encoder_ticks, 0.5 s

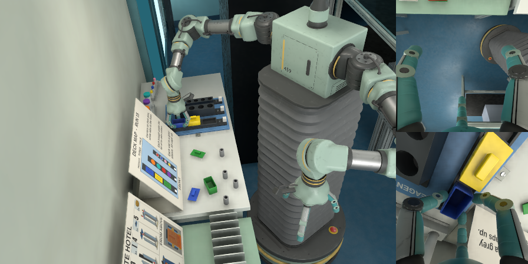R joints 75 67 -106 102 97 -75 -1, 410 -421 53, -1 -3 -100, 49 87 -3, 44, tips 0 -36 147, 23 15 146, -23 13 146. L joints 83 65 -75 105 -133 124 -93, 455 382 270, 0 0 -100, 0 -100 0, 142, tips 0 82 147, 71 -41 147, -71 -41 147. Torso joints 512. Base. Camera 962 723 1136, -36 -64 -67, -81 57 -11
2902,2816,845,3208,3153,1191,2040,44,0,-36,147,23,15,146,-23,13,146,2996,2786,1196,3245,531,3453,990,142,0,82,147,71,-41,147,-71,-41,147,512,0,0,2048

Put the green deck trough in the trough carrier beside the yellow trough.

2949,2834,854,3243,3200,1128,2077,66,0,-41,147,35,20,146,-35,20,147,2996,2786,1196,3245,531,3453,990,142,0,82,147,71,-41,147,-71,-41,147,512,0,0,2048
